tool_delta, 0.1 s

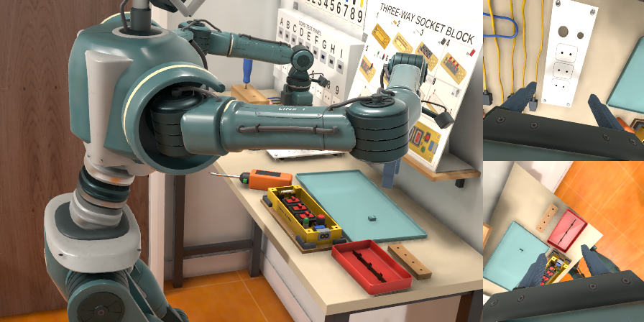R 321 513 1185, 0 100 0, -35 0 -93, 66. L 189 649 1782, 1 100 0, 30 0 -96, 100. Base. Camera 732, 2 39 92, 100 -6 0

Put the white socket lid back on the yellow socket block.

R500500500 L507493509500500497500 B500500500
